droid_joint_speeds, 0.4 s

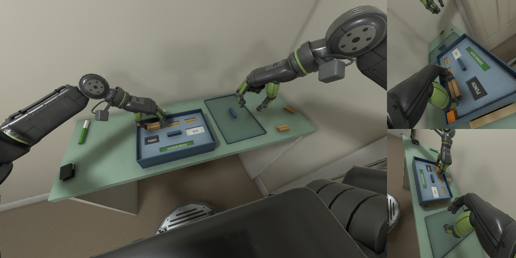R joints 126 87 -97 128 110 -74 -1, 342 -277 1001, 0 -1 -100, 70 71 -1, 35, tips 15 22 125, 24 72 125, 7 72 125, -10 40 66, -21 39 59. L joints 77 37 -73 96 104 -66 -35, 460 45 873, -1 -7 -100, -1 100 -7, 45, tips 15 -16 125, 23 -76 125, 6 -76 125, -10 -43 56, -22 -42 50. Torso joints 309. Base. Head -15 52. Camera 94 -21 1271, 60 -16 -79, -27 -96 0

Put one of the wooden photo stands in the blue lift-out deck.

[0.06, -0.03, 0.00, -0.03, 0.04, -0.04, 0.01, 0.63, 0.000, 0.000, 0.000, 0.000, 0.000, 0.000, 0.000, 0.000, 0.000, 0.000, 0.000, 0.000, 0.000, 0.000, 0.000, 0.01, -0.07, 0.01, -0.11, 0.03, -0.04, -0.07, 0.69, 0.000, 0.000, 0.000, 0.000, 0.000, 0.000, 0.000, 0.000, 0.000, 0.000, 0.000, 0.000, 0.000, 0.000, 0.000, -0.020, 0.000, 0.000, 0.000, 0.00, 0.00]
